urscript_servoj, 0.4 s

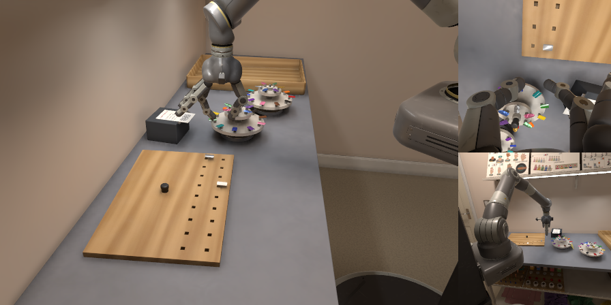R joints -46 51 -36 89 18 61 -64, 630 221 142, 0 -1 -100, 70 71 -1, 33, tips 0 -30 176, 30 124 158, 0 27 178, -30 124 157. Torso joints 777. Base. Camera -113 880 580, 63 -59 -50, -67 -74 2
servoj([-0.8008, 0.8840, -0.6315, 1.5505, 0.3201, 1.0715, -1.1151])
rq_move(199)
set_thumb([0.000, -0.030, 0.176])
set_index([0.030, 0.124, 0.158])
set_middle([0.000, 0.027, 0.178])
set_ring([-0.030, 0.124, 0.157])
set_torso([0.777])
set_base([0.000, 0.000, 0.0000])

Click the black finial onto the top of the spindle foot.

servoj([-0.9682, 0.9373, -0.6262, 1.4684, 0.3332, 1.0967, -0.9352])
set_thumb([0.000, -0.029, 0.176])
set_index([0.030, 0.125, 0.157])
set_ring([-0.030, 0.125, 0.157])
set_base([0.000, 0.000, 0.0002])
